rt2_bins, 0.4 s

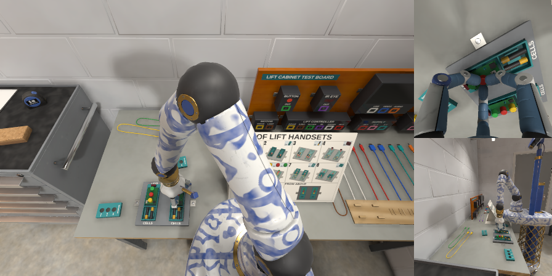R 278 268 35, 0 -2 -100, -51 86 -2, 10, tips 0 -13 132, 12 6 132, -11 7 132. Base. Camera 12 151 795, 58 0 -82, 0 -100 0

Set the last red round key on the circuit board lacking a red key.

0 128 128 129 128 128 128 228 128 124 130 131 131 129 125 130 129 128 128 128
